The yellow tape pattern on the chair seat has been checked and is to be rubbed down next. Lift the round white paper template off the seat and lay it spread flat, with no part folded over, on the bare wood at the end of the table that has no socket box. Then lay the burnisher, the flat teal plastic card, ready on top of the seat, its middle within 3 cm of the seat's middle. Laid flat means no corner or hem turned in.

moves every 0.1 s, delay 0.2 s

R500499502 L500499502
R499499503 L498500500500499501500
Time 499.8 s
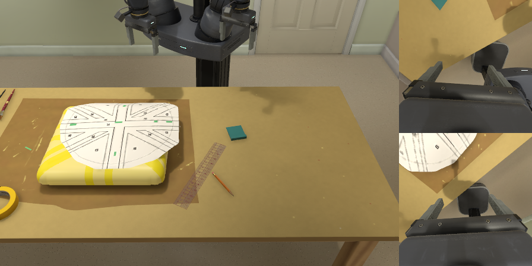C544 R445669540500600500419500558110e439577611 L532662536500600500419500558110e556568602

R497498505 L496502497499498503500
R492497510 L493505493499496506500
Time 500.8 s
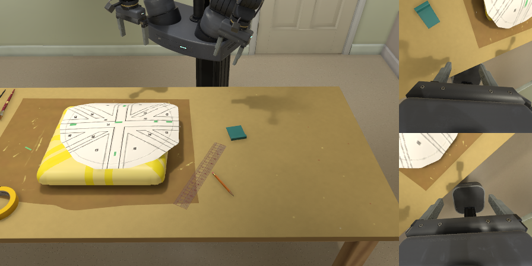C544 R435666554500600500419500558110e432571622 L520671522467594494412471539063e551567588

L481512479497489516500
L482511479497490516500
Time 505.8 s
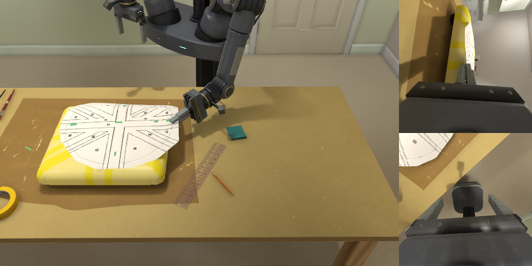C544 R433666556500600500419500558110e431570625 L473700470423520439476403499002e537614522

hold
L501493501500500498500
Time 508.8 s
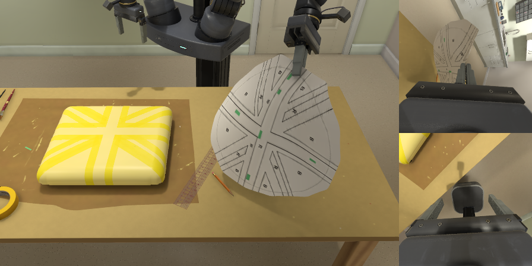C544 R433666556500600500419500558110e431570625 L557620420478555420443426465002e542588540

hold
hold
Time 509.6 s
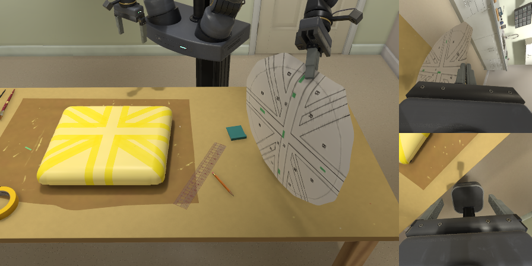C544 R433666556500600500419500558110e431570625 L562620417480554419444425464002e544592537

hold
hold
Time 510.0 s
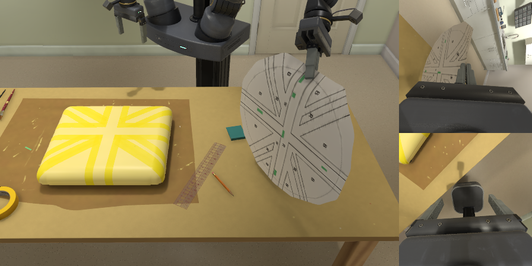C544 R433666556500600500419500558110e431570625 L562620417480554419444425464002e544592537

hold
hold
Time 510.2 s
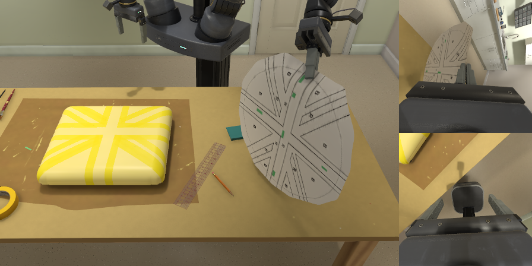C544 R433666556500600500419500558110e431570625 L562620417480554419444425464002e544592537

L505499505
L511501509
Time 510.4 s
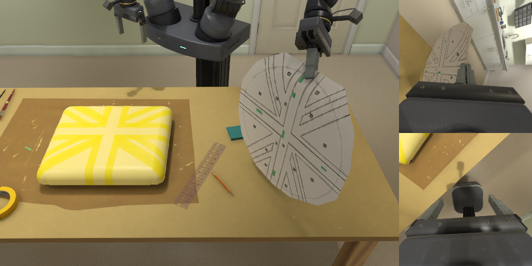C544 R433666556500600500419500558110e431570625 L562620417480554419444425464002e544592537

L520504515e506495506
L529507521499500501500e510494509
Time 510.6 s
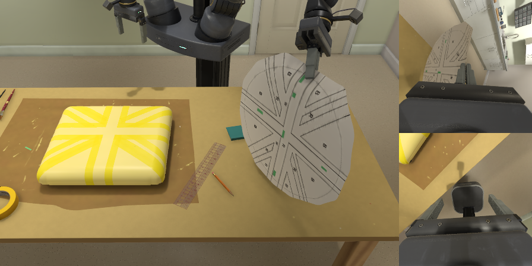C544 R433666556500600500419500558110e431570625 L563620417480555419444425464002e545592538

L535512525499500502500
L539519527499500502500
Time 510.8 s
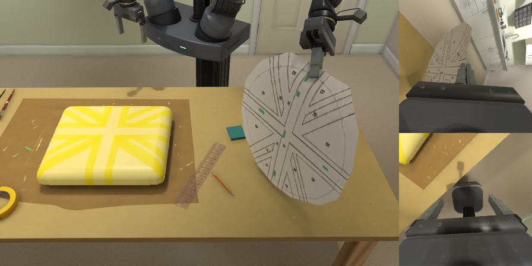C544 R433665556500600500419500558110e431570625 L567621420480554419444425464002e546591539

L539524527499500502500
L537528526
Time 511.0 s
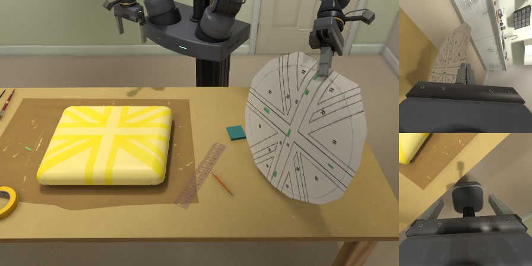C544 R433666556500600500419500558110e431570625 L575624425479553418445424465002e549589542

L535532524499500501500
L534536524499500502500
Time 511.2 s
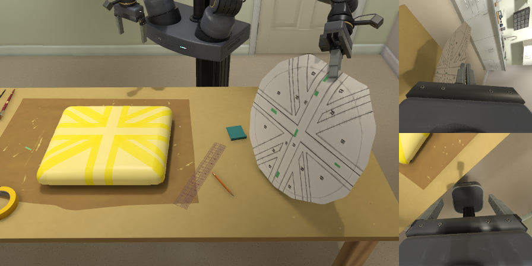C544 R433665556500600500419500558110e431570625 L584629431478552418446423465002e554589544

L531537522499500502500
L530539521499500502500
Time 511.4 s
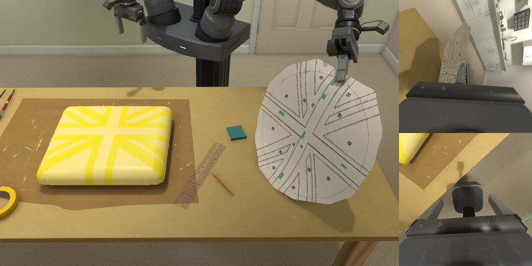C544 R433666556500600500419500558110e431570625 L592637436478551417447422466002e558590546

L527539520499500502500
L527542520
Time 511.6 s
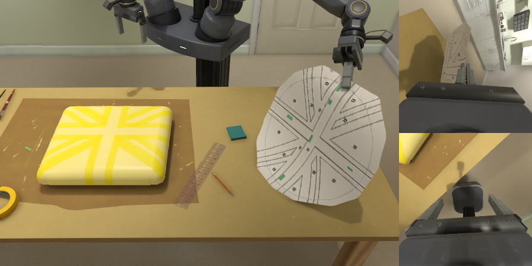C544 R433666556500600500419500558110e431570625 L599645440477550417448421467002e563593546

L525543518499500502500
L523545516
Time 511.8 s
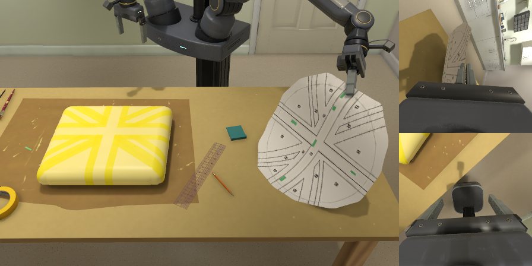C544 R433666556500600500419500558110e431570625 L605654445476549416449420468002e567597545

L522547515499499502500
L519547514498499502500
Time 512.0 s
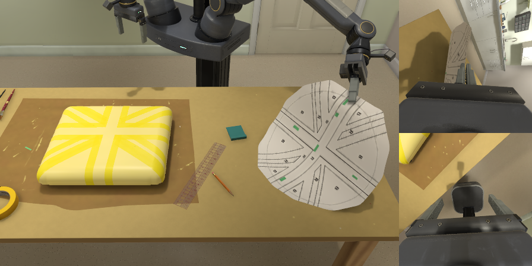C544 R433666556500600500419500558110e431570625 L611664448475548416450419468002e572602545

L517548513e518537495
L515549511499500501500e516540495
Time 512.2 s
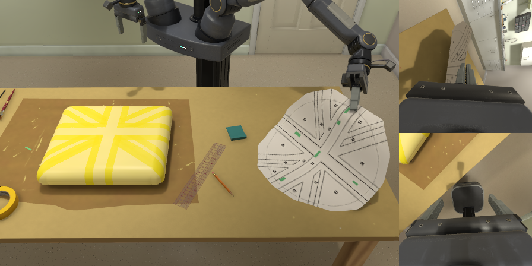C544 R433666556500600500419500558110e431570625 L616674451475547416451418469002e577609544

L511546508499500502500
L509544508
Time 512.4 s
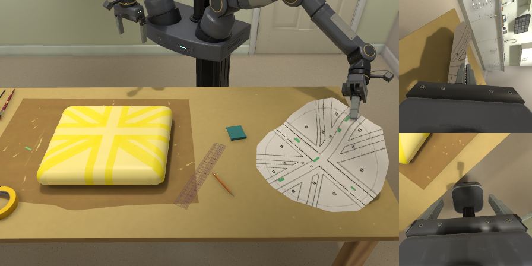C544 R433666556500600500419500558110e431570625 L620686454475546415452418470002e581617543

L505534505
L503525503
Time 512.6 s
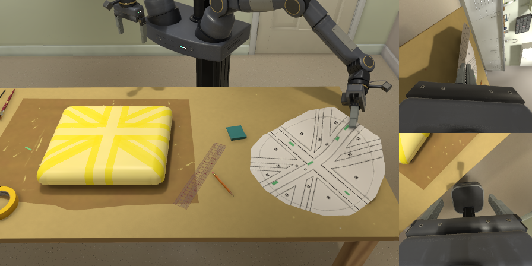C544 R433665556500600500419500558110e431570625 L623696456474545415453417470002e585626543

L501516502
L500508502500500501532
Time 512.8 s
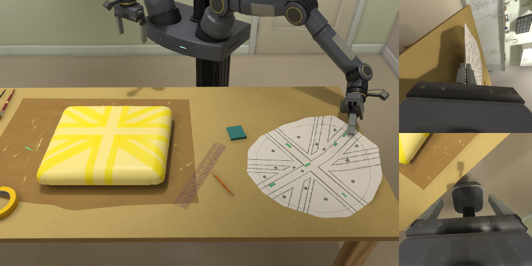C544 R433666556500600500419500558110e431570625 L624705457473545415454416471002e587632543

L500502502
hold
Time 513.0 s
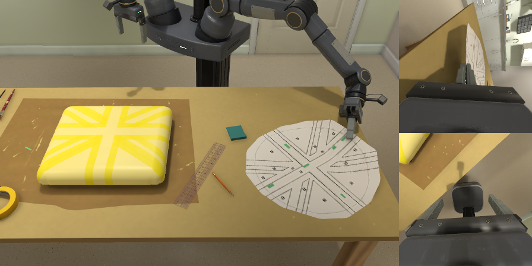C544 R433666556500600500419500558110e431570625 L624709457474545415454416470002e587636543

hold
hold
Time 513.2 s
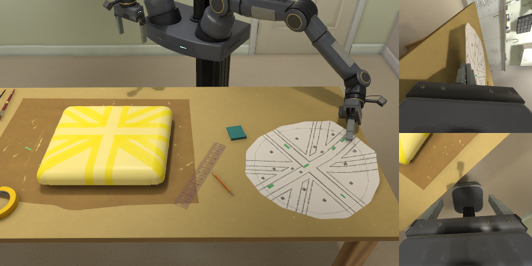C544 R433666556500600500419500558110e431570625 L624710457473545415454416471002e588637543

hold
hold
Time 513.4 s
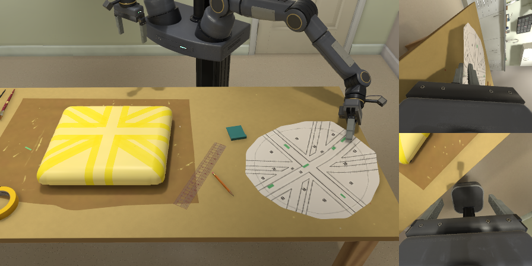C544 R433666556500600500419500558110e431570625 L624710457473545415454416470018e588637543

hold
hold
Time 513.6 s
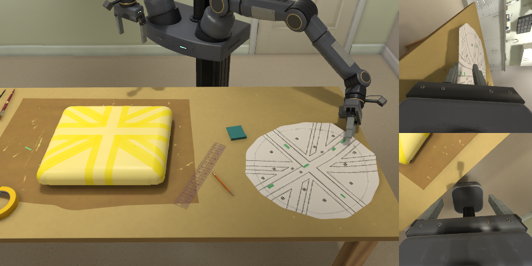C544 R433666556500600500419500558110e431570625 L624710457473545415454416470034e588637543

hold
hold
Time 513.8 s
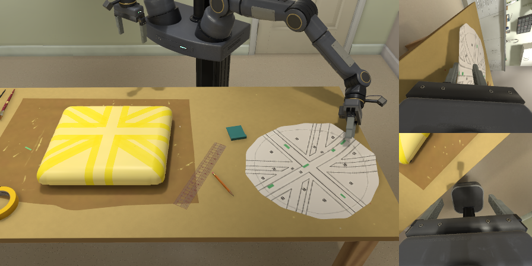C544 R433666556500600500419500558110e431570625 L624710457473545415454416470034e588637543

L502499504
L505498508
L508497513
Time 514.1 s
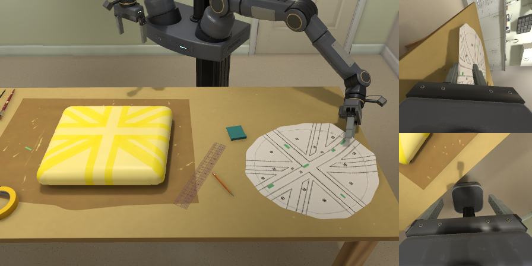C544 R433666556500600500419500558110e431570625 L624710457473545415454416470034e588637543

L510494518500500499500
L506489521501501497500
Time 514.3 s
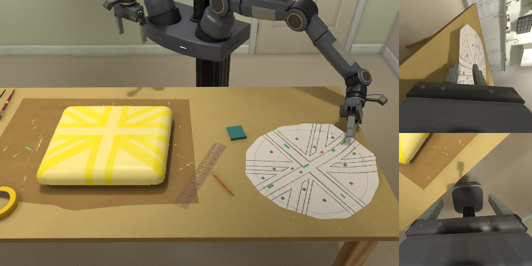C544 R433666556500600500419500558110e431570625 L626709459473545415454416470034e588637544

L497485521502502495500
L482481517503503492500
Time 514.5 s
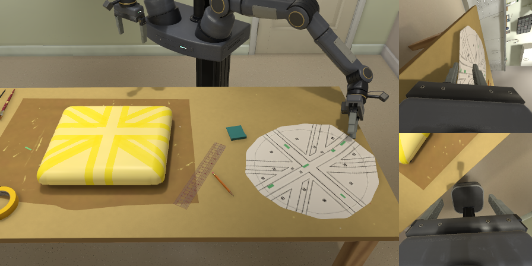C544 R433666556500600500419500558110e431570625 L628708463474545415453417470034e589636545

L469480513505504490500
L458482510506505488500e471451494
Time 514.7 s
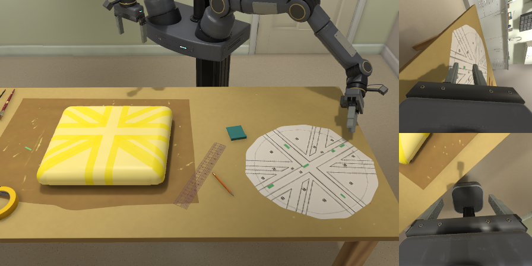C544 R433666556500600500419500558110e431570625 L627705467474548416449419469034e589629546

L451487507506505488540
L448491506506505488540
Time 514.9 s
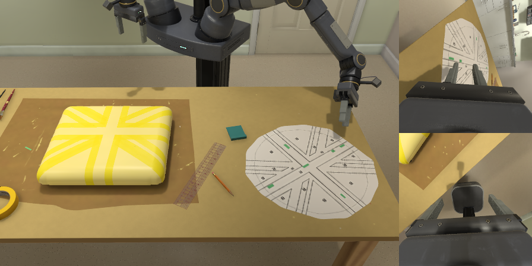C544 R433666556500600500419500558110e431570625 L619701470476553419442425468034e585618546

L448494506506506487540
L447496505506506487540
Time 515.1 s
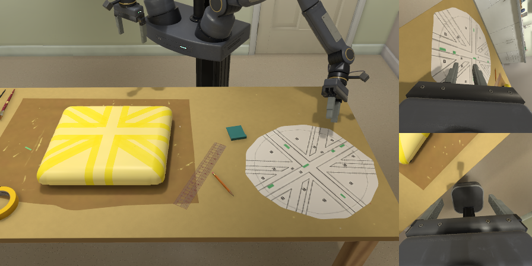C544 R433666556500600500419500558110e431570625 L608698471479559422434433467034e577608545

L446497505507505488540
L447499505507505488531
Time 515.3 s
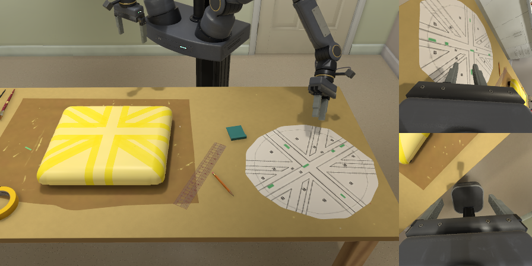C544 R433666556500600500419500558110e431570625 L596697472482564426426441467038e571600546

L447500504506505488500
L447502503506505487500
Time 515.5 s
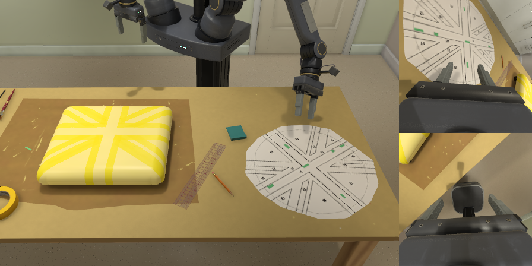C544 R433666556500600500419500558110e431570625 L584697473485570430420450467067e565593547

L449503504506505487500
L450505504505505489500
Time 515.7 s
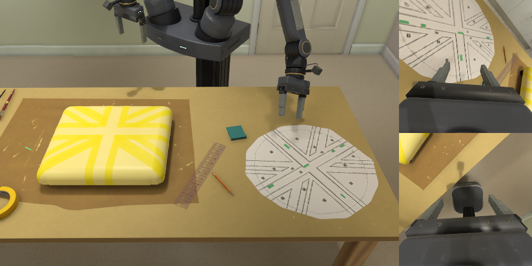C544 R433666556500600500419500558110e431570625 L573697473490574433414460468074e560588549

L451508505506505489500
L454511505506505489500
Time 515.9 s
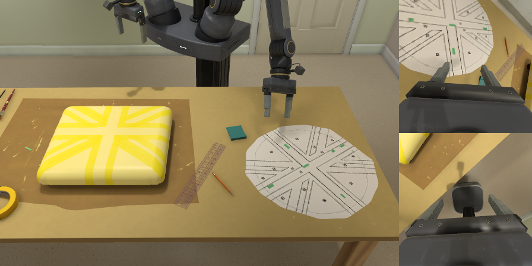C544 R433666556500600500419500558110e431570625 L562698474495577437410469470076e555585549

L456512503505505489500
L461514502505504489500
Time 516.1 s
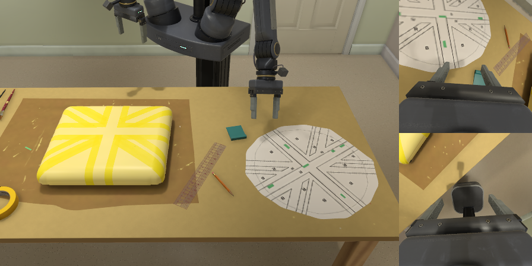C544 R433666556500600500419500558110e431570625 L551701475499581441406479472076e546584546

L465517502504504490500
L472517501503503492500
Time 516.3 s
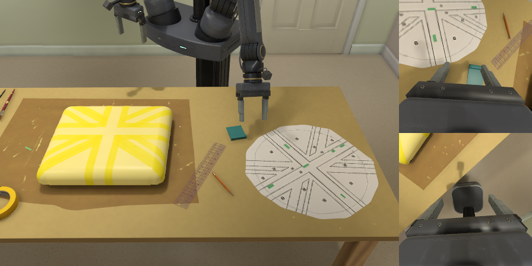C544 R433666556500600500419500558110e431570625 L542704476504583444404487475076e532585542

L483512501502502494500e460515494
L491507501e475510497
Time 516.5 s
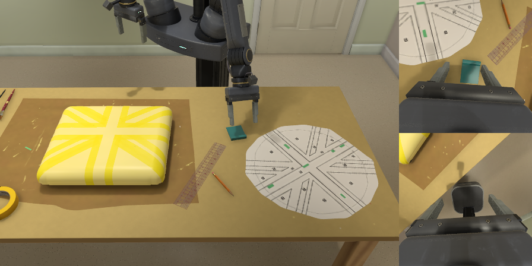C544 R433666556500600500419500558110e431570625 L535708476508584447403495478076e518588539

L496503501500501499500
hold
